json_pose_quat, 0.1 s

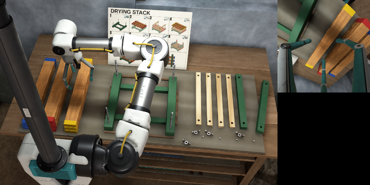R 519 74 157, 0 -1 -100, -7 100 -1, 102, tips 0 -57 200, 50 29 200, -50 29 200. Base. Camera -366 -312 1302, 59 7 -81, 10 -99 -1
{"arm": {"position": [0.519, 0.074, 0.157], "rotation": [0.001, 0.033, -0.999, 0.004], "gripper": 0.102, "thumb": [0.000, -0.057, 0.200], "index": [0.050, 0.029, 0.200], "middle": [-0.050, 0.029, 0.200]}, "base": [0.000, 0.000, 0.000]}

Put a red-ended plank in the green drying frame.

{"arm": {"position": [0.522, 0.142, 0.149], "rotation": [0.000, 0.017, -1.000, -0.001], "index": [0.049, 0.028, 0.200], "middle": [-0.049, 0.028, 0.200]}}
